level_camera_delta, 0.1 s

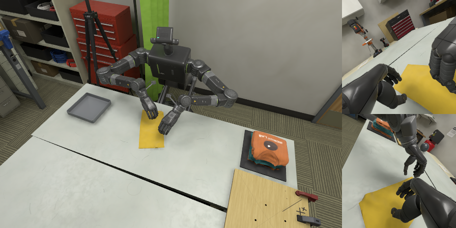R -96 964 900, 9 100 3, 59 -2 -81, 36, tips 15 21 125, 21 72 125, 4 72 126, -13 73 122, -27 75 109. L -25 958 767, -27 95 -13, 58 27 77, 36, tips 15 -21 124, 21 -72 125, 4 -72 126, -12 -73 121, -28 -75 110. Base. Camera 1026, 2 73 68, 100 -2 0

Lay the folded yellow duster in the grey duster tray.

R481504476499515496500t500500500i500500500m500499500r500500500l500500500 L491506520507485498501t500500500i500500500m500500500r500500500l500500500 B500500500
